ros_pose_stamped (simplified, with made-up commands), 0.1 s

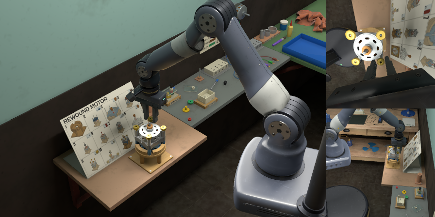R 533 -107 159, 0 -1 -100, 98 -20 0, 27. Base. Camera 54 1064 1189, 27 -74 -62, -94 -34 -1
pose: {position: {x: 0.5334, y: -0.1073, z: 0.1589}, orientation: {x: 0.773, y: 0.634, z: -0.003, w: 0.001}}
gripper: {position: 0.0267}
base: {forward: 0.0000, left: 0.0000, turn_left: 0.000}

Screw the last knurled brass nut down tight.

pose: {position: {x: 0.5332, y: -0.1075, z: 0.1593}, orientation: {x: 0.600, y: 0.800, z: -0.003, w: 0.002}}
base: {forward: 0.0000, left: 0.0001, turn_left: 0.000}
